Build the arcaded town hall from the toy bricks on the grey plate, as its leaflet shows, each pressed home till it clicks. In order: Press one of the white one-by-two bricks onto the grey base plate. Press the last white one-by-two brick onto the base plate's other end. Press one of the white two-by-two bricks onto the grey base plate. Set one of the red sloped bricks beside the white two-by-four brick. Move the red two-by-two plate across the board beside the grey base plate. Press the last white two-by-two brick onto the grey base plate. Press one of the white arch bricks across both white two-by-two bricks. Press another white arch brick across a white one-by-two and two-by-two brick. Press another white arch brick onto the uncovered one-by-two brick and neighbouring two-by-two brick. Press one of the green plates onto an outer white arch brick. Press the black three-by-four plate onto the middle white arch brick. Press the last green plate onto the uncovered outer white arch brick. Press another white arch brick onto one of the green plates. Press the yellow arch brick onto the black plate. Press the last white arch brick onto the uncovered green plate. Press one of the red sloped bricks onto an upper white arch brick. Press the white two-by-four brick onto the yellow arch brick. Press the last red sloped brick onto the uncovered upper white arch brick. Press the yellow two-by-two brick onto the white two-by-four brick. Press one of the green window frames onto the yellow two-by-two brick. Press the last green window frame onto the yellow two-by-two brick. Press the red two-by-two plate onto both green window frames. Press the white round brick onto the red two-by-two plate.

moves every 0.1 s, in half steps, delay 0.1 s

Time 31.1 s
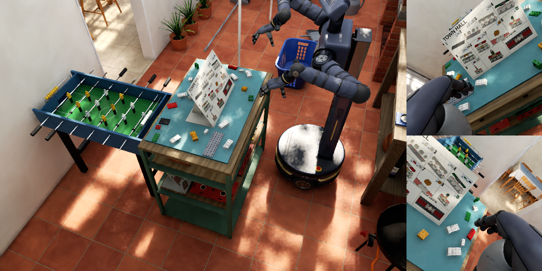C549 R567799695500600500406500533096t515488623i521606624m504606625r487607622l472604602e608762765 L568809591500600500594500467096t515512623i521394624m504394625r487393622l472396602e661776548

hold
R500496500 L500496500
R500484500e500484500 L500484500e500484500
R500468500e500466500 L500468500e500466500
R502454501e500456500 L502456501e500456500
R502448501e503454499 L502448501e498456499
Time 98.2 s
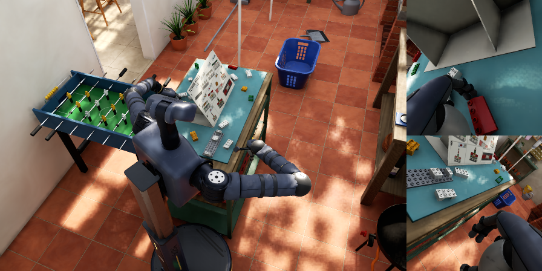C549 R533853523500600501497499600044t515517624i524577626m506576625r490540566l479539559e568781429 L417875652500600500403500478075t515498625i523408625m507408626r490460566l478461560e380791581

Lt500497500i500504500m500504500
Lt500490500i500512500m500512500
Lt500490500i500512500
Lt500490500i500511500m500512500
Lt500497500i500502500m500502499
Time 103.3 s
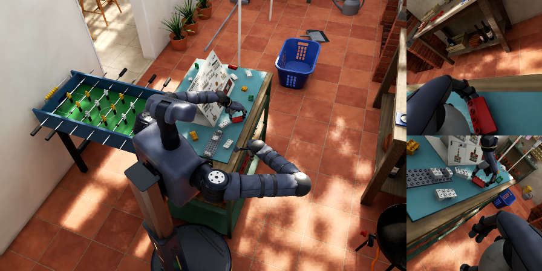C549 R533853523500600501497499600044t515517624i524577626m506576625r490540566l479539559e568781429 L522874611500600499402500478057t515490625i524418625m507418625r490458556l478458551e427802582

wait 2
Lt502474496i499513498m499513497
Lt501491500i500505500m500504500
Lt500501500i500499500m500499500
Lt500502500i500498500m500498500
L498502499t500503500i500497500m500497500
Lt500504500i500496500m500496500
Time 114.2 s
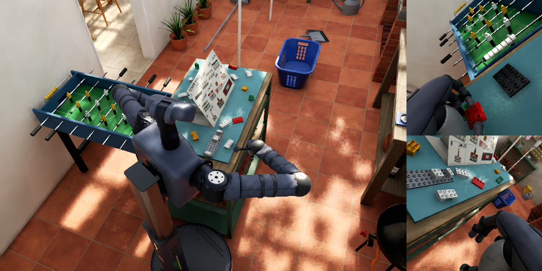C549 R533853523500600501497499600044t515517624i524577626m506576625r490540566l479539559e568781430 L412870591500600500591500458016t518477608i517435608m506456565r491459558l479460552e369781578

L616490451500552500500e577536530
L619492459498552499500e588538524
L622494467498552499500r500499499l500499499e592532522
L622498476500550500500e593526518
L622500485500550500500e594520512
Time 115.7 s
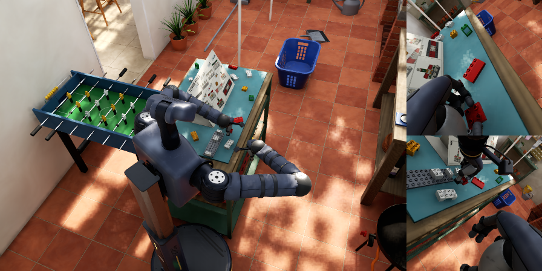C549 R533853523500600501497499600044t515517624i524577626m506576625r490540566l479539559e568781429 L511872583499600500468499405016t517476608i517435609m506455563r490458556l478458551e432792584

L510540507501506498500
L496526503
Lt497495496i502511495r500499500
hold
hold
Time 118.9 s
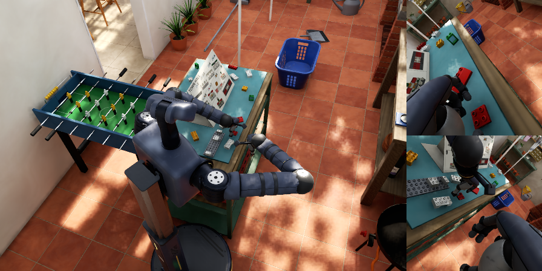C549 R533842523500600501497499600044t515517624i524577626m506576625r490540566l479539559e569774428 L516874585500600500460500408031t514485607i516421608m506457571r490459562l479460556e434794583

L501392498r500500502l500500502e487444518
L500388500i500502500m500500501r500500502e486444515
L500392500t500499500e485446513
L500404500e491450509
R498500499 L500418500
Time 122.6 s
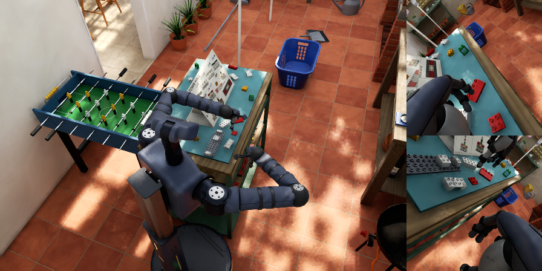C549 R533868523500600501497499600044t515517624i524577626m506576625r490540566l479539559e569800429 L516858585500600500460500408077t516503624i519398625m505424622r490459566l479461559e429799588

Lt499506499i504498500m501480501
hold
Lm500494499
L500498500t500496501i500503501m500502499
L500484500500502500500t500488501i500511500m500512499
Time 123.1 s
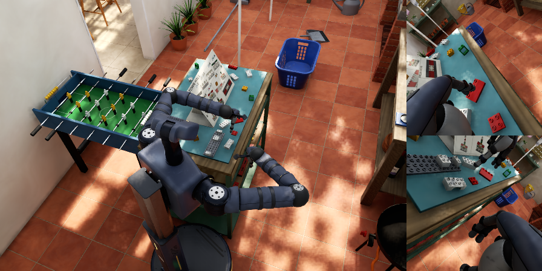C549 R533868523500600501497499600044t515517624i524577626m506576625r490540566l479539559e569800429 L516858585500600500460500408096t515512623i524396625m506394625r490459566l479461559e429799588

L497464501500504500500t500484501i500511500m500512500
L492438507500506500500t500487500i500509499m500513500
L487418514500508500500t500488500i500510499m500513500
L480402524500510500500t500496500i500502500m500502500e467452504
L473392534500512500500t500485500i500508501m500506500r500500499l500500499e456448504
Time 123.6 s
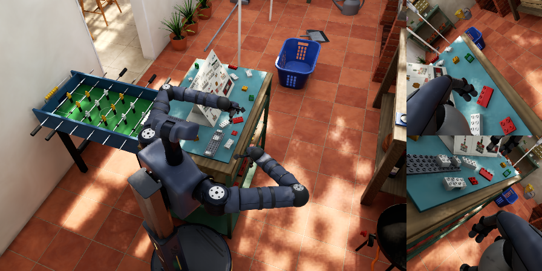C549 R533868523500600501497499600044t515517624i524577626m506576625r490540566l479539559e569800429 L514843587500600500455500411065t515493624i524413625m506413625r490459566l479461559e425794589

L464390543500512500500t500498500i500501500m500501500r500501500l501500500e448456502
L459396549500512500500t500489500i500507500m500507500r500500499l500500499e445464500
R500498500 L454400555500512500500t500503500i500501500m500502500r500500501l500500501
L448406562500512500500i500501500m500502500
L443414568500512500500
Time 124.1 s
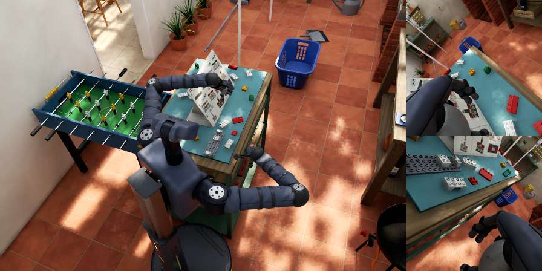C549 R533868523500600501497499600044t515517624i524577626m506576625r490540566l479539559e569800429 L503814601500600500445500417053t515485625i524417626m506417625r490460566l478461559e411782589

L441420574500512500500
L436432578500512500500
L432442583500512500500t500501500e461488493
L427454587500512500500e460494492
L425464588502512501500e469498494
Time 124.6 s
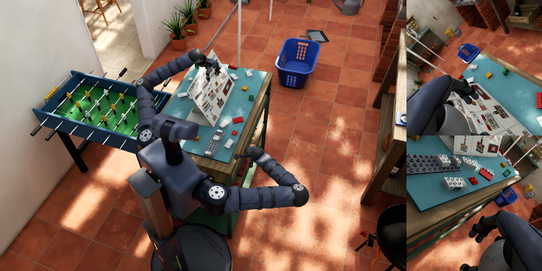C549 R533868523500600501497499600044t515517624i524577626m506576625r490540566l479539559e569800428 L485795622500600500436500423056t515489624i524417625m506417625r490460566l478461560e398779588

L423482592502512501500e475506497
L422496594500512500500e479508497
L424516594500512500500e484510497
L425530593502514501500
L428546585502514501500
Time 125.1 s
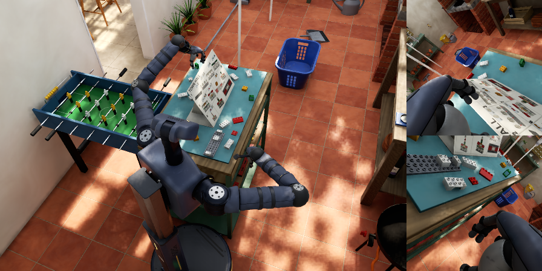C549 R533868523500600501497499600044t515517624i524577626m506576625r490540566l479539559e569800428 L464793648500600499427500431057t515489624i524417625m506417625r490460566l478461560e392780587

L434560579502512501500
L443580568502512501500
L456596555502512501500
L474608532
L490618511e475542497
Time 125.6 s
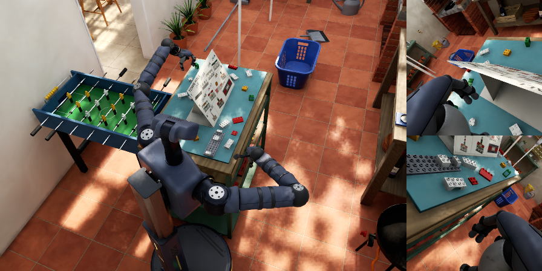C549 R533868523500600501497499600044t515517624i524577626m506576625r490540566l479539559e569800428 L449814667500600500420500440057t515489624i524417625m506417625r490460566l478461560e393787588

L498622499e471538495
L501622498e484538497
L501622498e492540498
L501622498e498540499
L500610500e504536497
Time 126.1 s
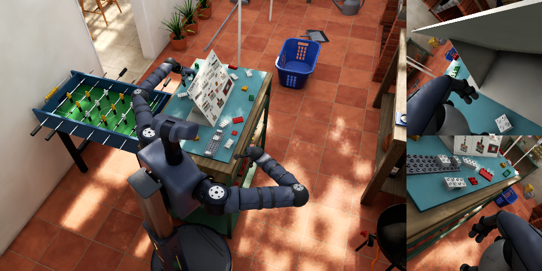C549 R533868523500600501497499600044t515517624i524577626m506576625r490540566l479539559e569800428 L449848667500600500420500440057t515489624i524417625m506417625r490460566l478461560e388798587

L500594500e511532501
L500570500
L501548498
L501526498
hold
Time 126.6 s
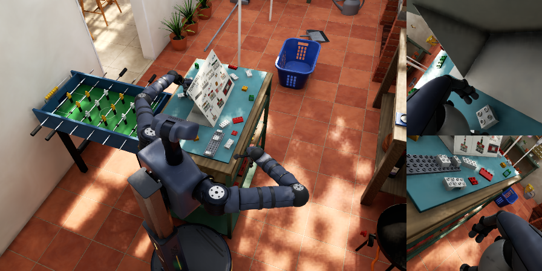C549 R533868523500600501497499600044t515517624i524577626m506576625r490540566l479539559e569800428 L449869667500600500420500440057t515489624i524417625m506417625r490460566l478461560e390806587

hold
hold
hold
L503514499500498500500t500497500i500503500m500503500
L504528495500496500500t500488500i500512500m500512500
L504528497i500512500m500512500
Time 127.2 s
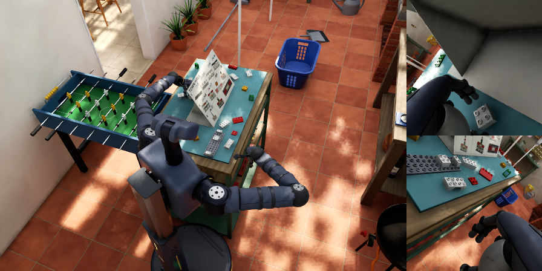C549 R533868523500600501497499600044t515517624i524577626m506576625r490540566l479539559e569800428 L449872667500600500420500439054t515488624i524419625m506419625r490460566l478461560e391807587

L501518498t500489500i500512500m500512500
L500508500t500490500i500513500m500512500
Lt500490500i500511500m500510500
Lt500496499i499503499m500502499
L499500497t502483495i498507497m500506496r500500498l501500498
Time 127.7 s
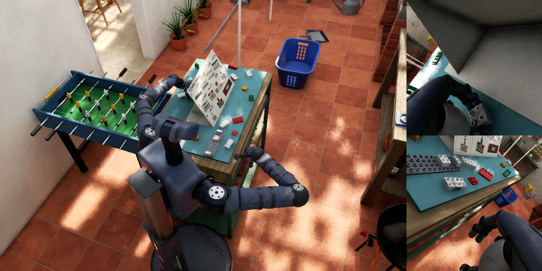C549 R533868523500600501497499600044t515517624i524577626m506576625r490540566l479539559e569800428 L449875667500600500421500439028t515477626i524434627m506434627r490460566l478461560e391809587

L500486500t503471489i498512495m499511494r500500497
L502464501t504469488i498515495m499514494l501500497
L502436501t503468488i498518495m499516494r500500497l501500497
L500412500i498518494r500500497
L501392498l500500498
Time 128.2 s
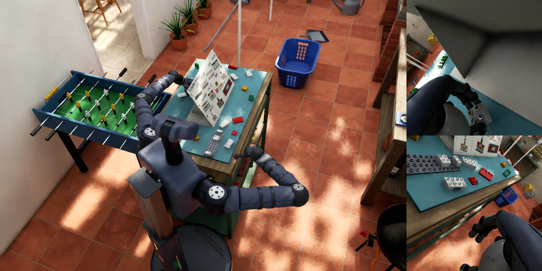C549 R533868523500600501497499600044t515517624i524577626m506576625r490540566l479539559e569800428 L449865667500600500421500439026t515474624i524433626m506433625r490460562l479461556e390806587

L499380497r500500497l500500498e488454501
L500376500
L500374500r500500497l500499498
L501376498
L502376496
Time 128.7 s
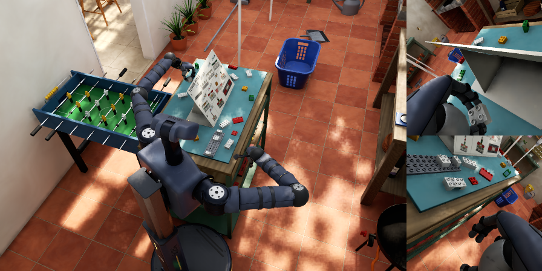C549 R533868523500600501497499600044t515517624i524577626m506576625r490540566l479539559e569800429 L449831667500600501421500439025t515474624i524434625m506434625r491460559l479460553e388795587

L509384477498508499500r499499498l500499498
L514394451498518499500e499460497
L520410425500522500500
L525426406500524500500t504468488r500498499l500499499
L528444394500524500500
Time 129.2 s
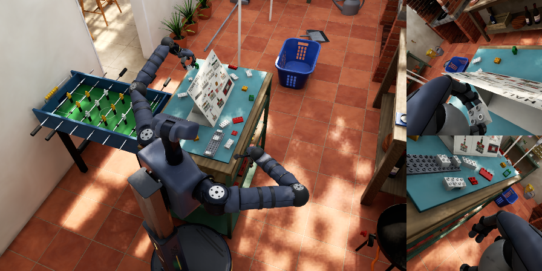C549 R533868523500600501497499600044t515517624i524577626m506576625r490540566l479539559e569800429 L453803654500600500414500449025t515474624i524434625m506434625r490459556l478459551e388785586

L531460388500524500500
L535478384497524501500
L537494380497526501500
L535510379498526499500
L533522380498524499500e474508490
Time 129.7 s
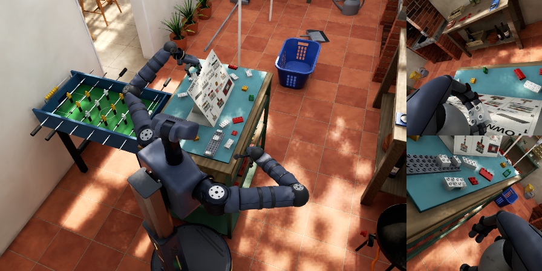C549 R533868523500600501497499600044t515517624i524577626m506576625r490540566l479539559e569800429 L462795623500600501404500471025t515474624i524434625m506434625r490457556l478458551e380786584

L533536385498524499500e477504489
L533548389498526499500
L531560393496526498500
L531570397496524498500
L528580405497524501500
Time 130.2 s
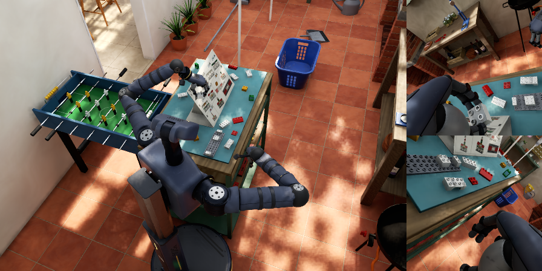C549 R533868523500600501497499600044t515517624i524577626m506576625r490540566l479539559e569800428 L470807592500600501400500494025t515474624i524434625m506434625r490457556l478458551e374789581

L524586412497526501500
L523592418498524499500
L522600426498524499500
L518604433498524499500
L517608442501524498500
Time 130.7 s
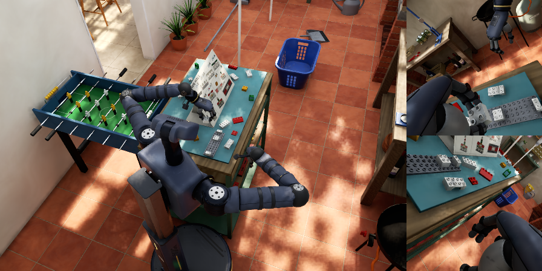C549 R533868523500600501497499600044t515517624i524577626m506576625r490540566l479539559e569800428 L476833570499600500401499517025t515474624i524434625m506434625r490457556l478458551e374793582

L514612451501524498500e520520509
L510612460500524500500
L506604474500522500500
L504592487498516499500
L503570495498508499500
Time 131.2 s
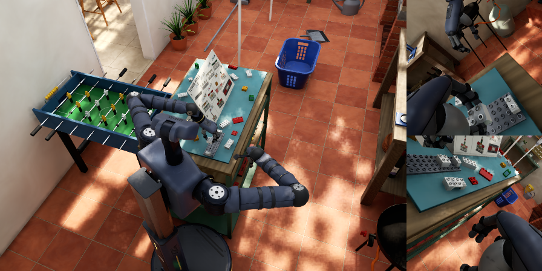C549 R533868523500600501497499600044t515517624i524577626m506576625r490540566l479539559e569800429 L479862559500600500408500538025t515474624i524434625m506434625r490457556l478458551e380800584

L499548497
L498522499
L500506500
hold
hold
L506500501
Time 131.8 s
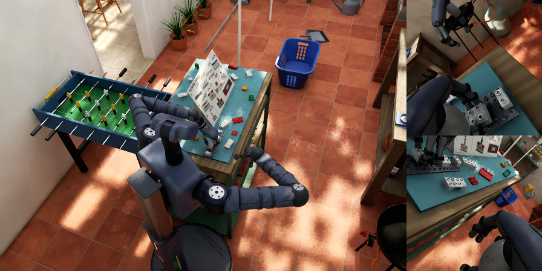C549 R533868523500600501497499600044t515517624i524577626m506576625r490540566l479539559e569800429 L479871558500600500408500540025t515474624i524434625m506434625r490457556l478458551e383804585

L513502502501500498500
L511502501
L504504500
L500506500
L498506499
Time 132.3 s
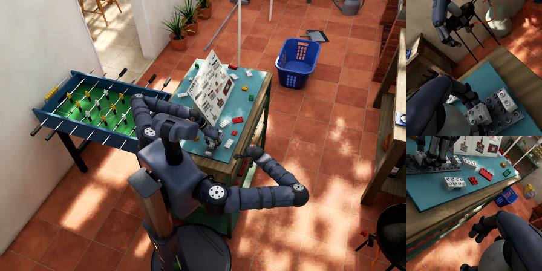C549 R533868523500600501497499600044t515517624i524577626m506576625r490540566l479539559e569800429 L482872559501600500408501540025t515474624i524434625m506434625r490457556l478458551e384805585

L498504499
hold
hold
L497508501
L496516503
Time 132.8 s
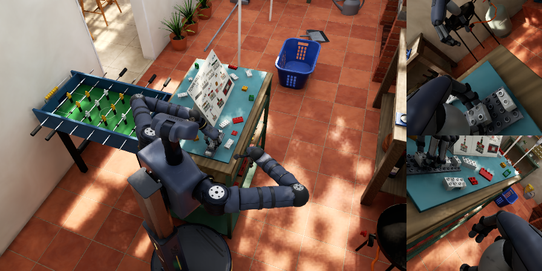C549 R533868523500600501497499600044t515517624i524577626m506576625r490540566l479539559e569800429 L481873559501600500408501540025t515474624i524434625m506434625r490457556l478458551e384805585

L496520503
L496522505
L496520505
hold
hold
L496510503t501483496i499509498m500508498
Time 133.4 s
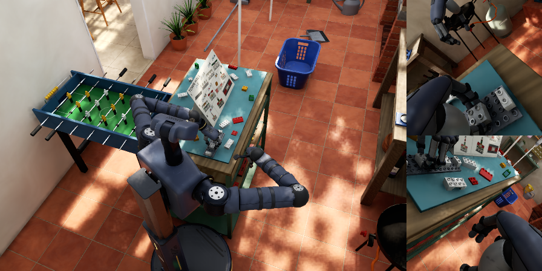C549 R533868523500600501497499600044t515517624i524577626m506576625r490540566l479539559e569800429 L481874559502600500408502540025t515474624i524434625m506434625r490457556l478458551e384806585

L499500502t500499500i500500501m500501500
L500500500t500502500i500499500m500499500
L500500500t500502500i500498500m500498500
Lt500503499i500497499m500497499
L500496500t500507500i500492500m500492500r500501502l500501501
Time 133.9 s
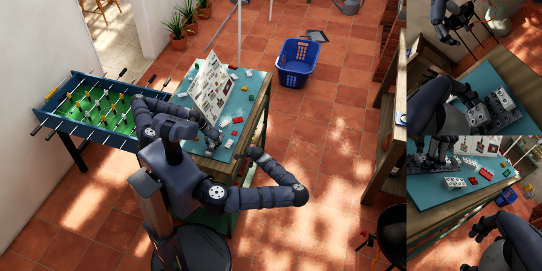C549 R533868523500600501497499600044t515517624i524577626m506576625r490540566l479539559e569800429 L481873559501600500408501540030t515477624i525432626m506432626r490457556l478458551e384806585

L500482500t500513500i499486500m500485500r500503503l501502505
L496468505500498500500t500511500m500488500r500502506l500501504
L476464522500486500500t500506500i499493500r500501504l501502504
L451466543500470500500m500499500r500500503l500501504
L430474564500458500500r500500502l501501504
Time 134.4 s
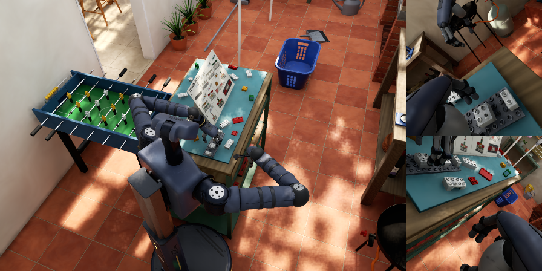C549 R533868523500600501497499600044t515517624i524577626m506576625r490540566l479539559e569800429 L479868561501600500407501536056t515489624i524417626m507417625r490460561l478460555e380803584

L418482578500450500500r500500502
L415488586500446500500r500500502
L417490587500446500500r500500502l500500501
L419490590500448500500r500500502
L420492593499448502500r500500502e451486454
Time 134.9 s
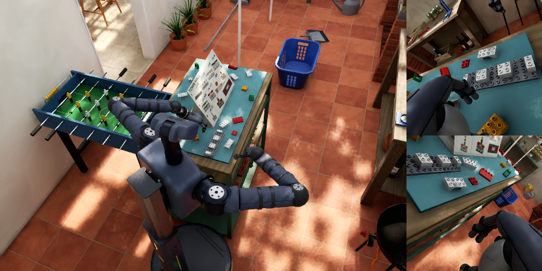C549 R533868523500600501497499600044t515517624i524577626m506576625r490540566l479539559e569800429 L458863582501600500401501490057t515489624i523417626m507417625r490460564l479461559e357795570

L424494594499446502500e462492464
L426496595502446501500e473492469
L429496599502448501500e481494480
L432498601500448500500e494502493
L439496606500446500500
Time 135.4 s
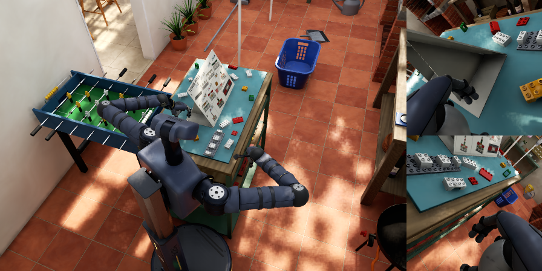C549 R533868523500600501497499600044t515517624i524577626m506576625r490540566l479539559e569800428 L437861609501600500418501443057t515489624i523417626m507417625r490460566l479461559e347792561

L444498608501446503500
L451500612501448503500
L459502613502448501500
L473504618502446501500
L490504619502446501500
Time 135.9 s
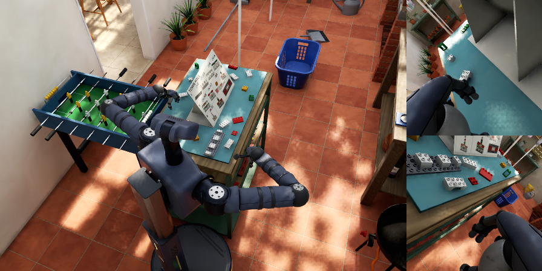C549 R533868523500600501497499600044t515517624i524577626m506576625r490540566l479539559e569800428 L422861639501600500457500410057t515489624i523417626m507417625r490460566l479461559e352794566

L513510617501448503500
L533516611501448503500
L553520589502454501500e616520564
L560524564502462501500e612518549
L549522537504472502500
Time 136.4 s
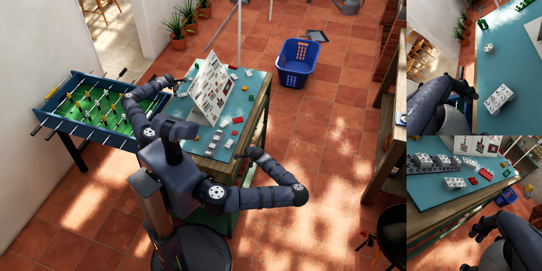C549 R533868523500600501497499600044t515517624i524577626m506576625r490540566l479539559e569800428 L426865669501600499504499400057t515489624i523417626m507417625r490460566l479461559e376800583

L531528515502482501500
L513518504502492501500
L504508500
hold
hold
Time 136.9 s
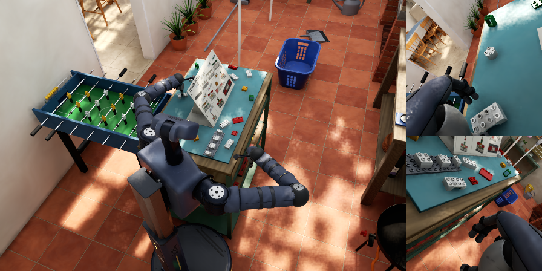C549 R533868523500600501497499600044t515517624i524577626m506576625r490540566l479539559e569800429 L433869674500600500520500402057t515489624i523417626m507417625r490460566l479461559e389803587

hold
hold
L506514496500498500500t500491500i500508500m500509500
L510526494t500488500i500511500m500512500
L507526494500498500500t500488500i500512500m500512500
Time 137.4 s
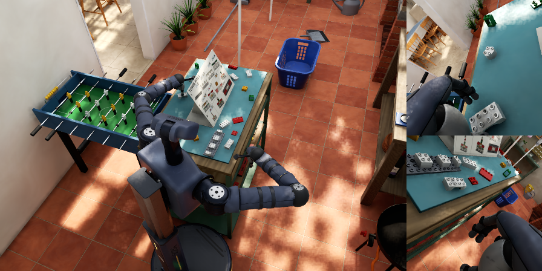C549 R533868523500600501497499600044t515517624i524577626m506576625r490540566l479539559e569800429 L433871674500600500520500402054t515488624i523419626m507419626r490460566l479461559e390803587

L501518498t500490500i500513500m500513500
L500508500t500491500i500513500m500512500
Li500507499m500503499
Lt501490497i499506498m499505497r500500499l500500499
L501500498t502477493i498510496m499509495r500500497l501500497
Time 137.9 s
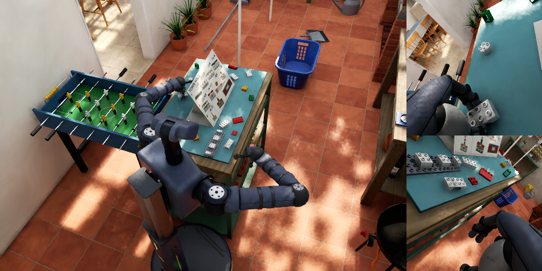C549 R533868523500600501497499600044t515517624i524577626m506576625r490540566l479539559e569800429 L434874674500600501521501402028t515477625i524434627m507434627r490460566l479461559e391805587

L498484499500502500500t504467487i498515494m499515493
L496464503500506500500t504469488r500500497
L493436501500516500500t504468488i498518494m499517494r500500497l501500497
L487412496500528500500t503468488
L472394489498538499500r500500497
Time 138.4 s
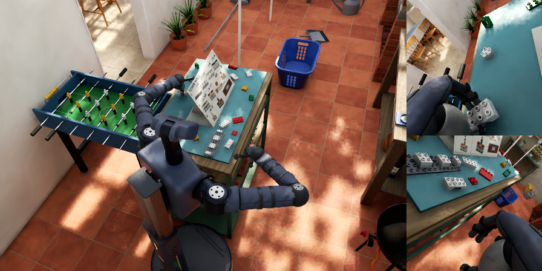C549 R533868523500600501497499600044t515517624i524577626m506576625r490540566l479539559e569800429 L434867674500600500515500401026t515474624i524434625m506434625r490460562l479461556e388802587

L460386481498544499500m500516493r500500497l500500498
L452386470500546500500
L450390461500546500500
L457396446498546499500r499499498l500499499
L466402431498546499500
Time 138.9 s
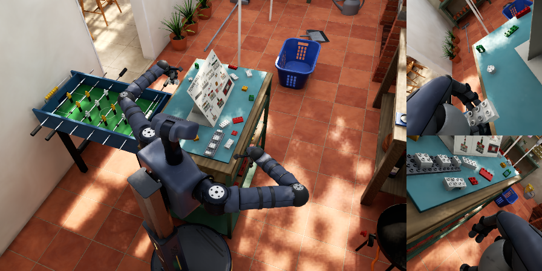C549 R533868523500600501497499600044t515517624i524577626m506576625r490540566l479539559e569800429 L423837667500600501475501403025t515475624i524434625m507434626r491460558l479461553e369795579

L483412414500546500500
L498422402498546499500r500499499l500499499
L517434395497546501500
L536444393497546501500e478504481
L552456392497546501500r500498499l500499499e487506490
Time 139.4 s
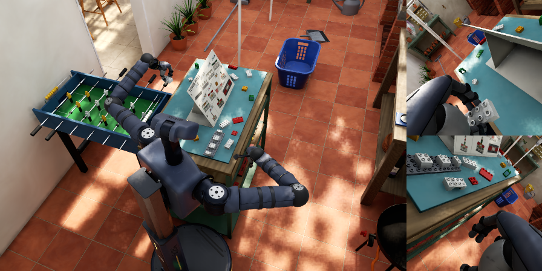C549 R533868523500600501497499600044t515517624i524577626m506576625r490540566l479539559e569800429 L420814644500600501436501423025t515475624i524434625m507434626r490459557l478459551e355793569

L561464394498546499500e496502498
L568470395498544499500e505498504
L573476398497544501500e514496513
L579482400497546501500
L586486404496546500500
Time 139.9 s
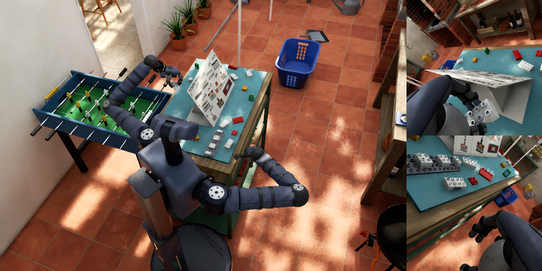C549 R533868523500600501497499600044t515517624i524577626m506576625r490540566l479539559e569800428 L436804615500600502410501456025t515475624i524434625m507434626r490457556l478458551e354793568

L589490405496546500500
L591492406498546499500
Re502500501 L590496408498544499500e557480538
L591498411498544499500
L594502414500546500500
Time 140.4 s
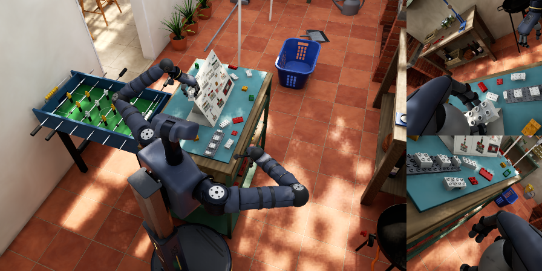C549 R533868523500600501497499600044t515517624i524577626m506576625r490540566l479539559e569800429 L459801588500600500400500498025t515475624i524434625m507434626r490457556l478458551e367790577

L593512416500544500500
L585532428498540499500
L570556442498534499500
L540590468498520499500e524522509
L511616490e486528498
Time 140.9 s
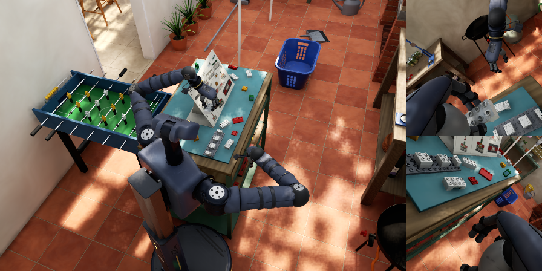C549 R533868523500600501497499600044t515517624i524577626m506576625r490540566l479539559e569800429 L483808567499600500407499537025t515475624i524434625m507434626r490457556l478458551e388788587

L496626500501500498500
L495626502501500498500
L499626502
L502624501
L500614500
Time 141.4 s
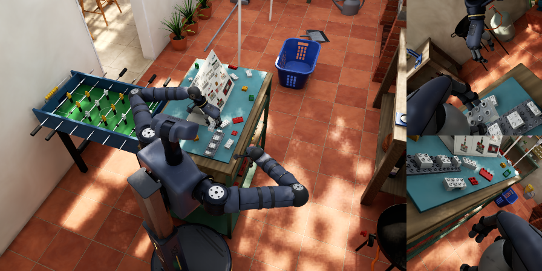C549 R533868523500600501497499600044t515517624i524577626m506576625r490540566l479539559e569800429 L484841566500600500408500540025t515475624i524434625m507434626r490457556l478458551e385797586

L497598501
L497572501e504514500
L498548499
L500524500
hold
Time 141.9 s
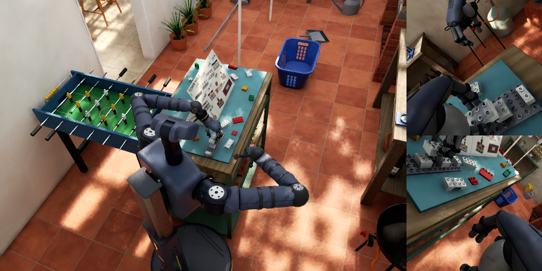C549 R533868523500600501497499600044t515517624i524577626m506576625r490540566l479539559e569800428 L484865566500600500408500540025t515475624i524434625m507434626r490457556l478458551e385803586

hold
hold
hold
L502500496504502497500
L504502495504502495500t504467488
L502504496504502497500
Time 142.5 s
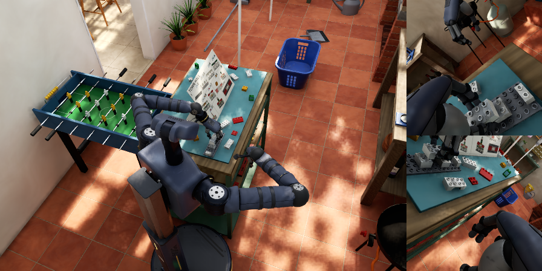C549 R533868523500600501497499600044t515517624i524577626m506576625r490540566l479539559e569800428 L484866566501600502409501541025t515475624i524434625m507434626r490457556l478458551e385804586

L501504498
L500506500
L500508500
hold
hold
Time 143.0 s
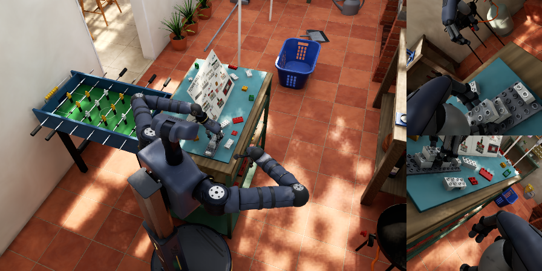C549 R533868523500600501497499600044t515517624i524577626m506576625r490540566l479539559e569800429 L485867566502600503409501541025t515475624i524434625m507435625r490457556l478458551e385804586

L500500500t503475492i498513497m499512495
Lt501491498i499504499m500504498
L500498500t500501500i500499500m500499500
Lt500502500i500498500m500498500
Lt500503500i500497500m500497500
L500494500t500504500i500496500m500496500
L498478499t500510500i500489500m500489500r500500503l500502504
